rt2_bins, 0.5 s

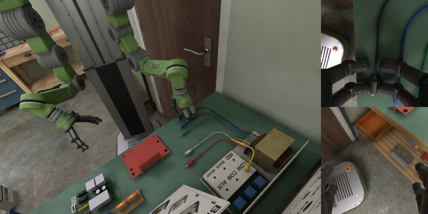R 364 -105 53, 18 52 -83, 92 -38 -4, 126, tips 18 -74 147, 18 74 147, -18 74 147, -18 -74 147. L 395 340 2, 5 2 -100, 93 35 5, 10, tips 18 13 131, 18 -13 131, -18 -14 131, -18 13 131. Base. Camera 889 209 560, -74 4 -67, 23 95 -19

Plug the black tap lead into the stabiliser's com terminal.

0 128 128 128 128 128 128 0 128 128 128 128 128 128 128 128 128 128 128 128 127 128 125 128 128 128 255 128 122 128 128 134 128 128 128 128 128 127 127 128 128 128
